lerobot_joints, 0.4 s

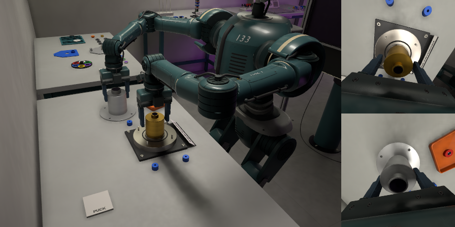R joints 91 54 -98 101 -91 82 -44, 467 -264 76, 0 1 -100, -100 -1 0, 80. L joints 89 15 -93 101 -92 87 -4, 394 -9 90, 0 0 -100, -100 0 0, 82. Torso joints 398. Base. Camera 676 739 593, -36 -78 -51, -91 40 2
{"right_j1.pos": 90.9, "right_j2.pos": 54.0, "right_j3.pos": -98.1, "right_j4.pos": 100.8, "right_j5.pos": -90.8, "right_j6.pos": 82.2, "right_j7.pos": -43.6, "right_grip.pos": 73, "left_j1.pos": 88.9, "left_j2.pos": 14.7, "left_j3.pos": -93.3, "left_j4.pos": 100.8, "left_j5.pos": -91.5, "left_j6.pos": 86.7, "left_j7.pos": -3.7, "left_grip.pos": 74, "t1.pos": 398.0, "forward.pos": 0.0, "left.pos": 0.0, "turn_left.pos": 0.0}

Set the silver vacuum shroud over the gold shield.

{"right_j1.pos": 94.7, "right_j2.pos": 51.7, "right_j3.pos": -95.4, "right_j4.pos": 103.9, "right_j5.pos": -87.6, "right_j6.pos": 87.2, "right_j7.pos": -38.4, "right_grip.pos": 64, "left_j1.pos": 92.7, "left_j2.pos": 16.3, "left_j3.pos": -89.6, "left_j4.pos": 102.7, "left_j5.pos": -87.1, "left_j6.pos": 90.1, "left_j7.pos": -0.2, "left_grip.pos": 74, "t1.pos": 398.2, "forward.pos": 0.0, "left.pos": 0.0, "turn_left.pos": 0.0}
